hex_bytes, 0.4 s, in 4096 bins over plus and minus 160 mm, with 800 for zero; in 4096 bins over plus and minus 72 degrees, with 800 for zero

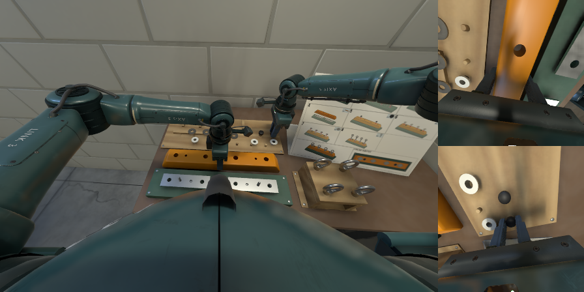R 234 459 435, 0 100 -1, 7 1 100, 21. L 6 459 297, 0 100 0, -6 0 -100, 58. Base. Head 0 52. Camera 1333, 0 79 62, 100 0 0

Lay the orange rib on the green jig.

800800800800800800E3780281C7138008008008FB800800800800800
